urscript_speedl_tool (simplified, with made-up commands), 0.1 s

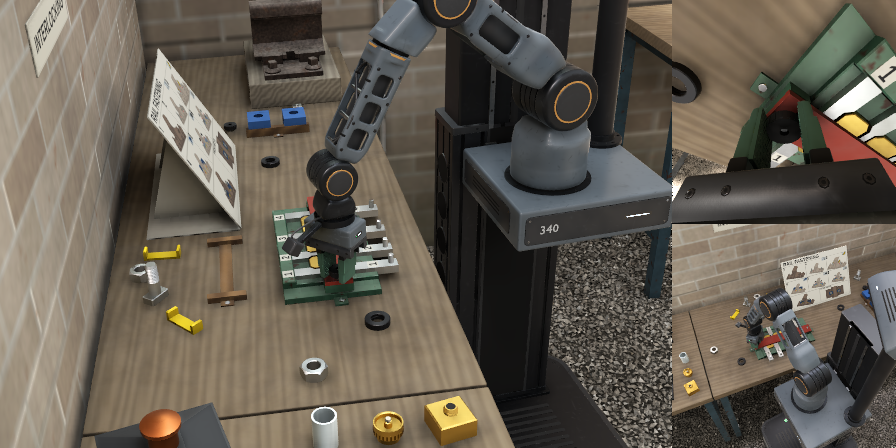R -34 823 1297, 1 100 0, -83 0 56, 29. Base. Camera 874, -2 49 87, 100 4 0

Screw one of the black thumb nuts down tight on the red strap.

speedl(in_tool([0.004, 0.005, 0.001, -0.03, -0.07, 2.09]), a=5)
rq_move(253)
set_base([0.000, 0.000, 0.00])
